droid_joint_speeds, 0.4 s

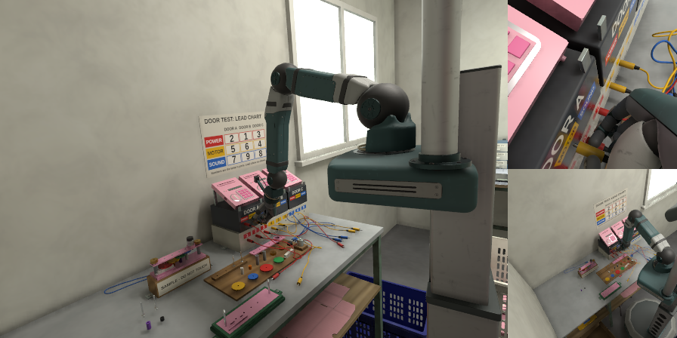R joints 17 62 110 -19 99, 576 -124 106, 61 44 -67, -8 -80 -59, 3, tips 13 34 105, 18 58 108, 7 45 63. Torso joints 824. Camera -76 733 527, 58 -79 -18, -81 -57 -10

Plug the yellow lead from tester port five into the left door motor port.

[0.01, -0.02, 0.10, -0.08, -0.01, 0.93, 0.003, 0.002, 0.000, 0.001, 0.005, 0.000, 0.000, -0.002, 0.007, 0.000]
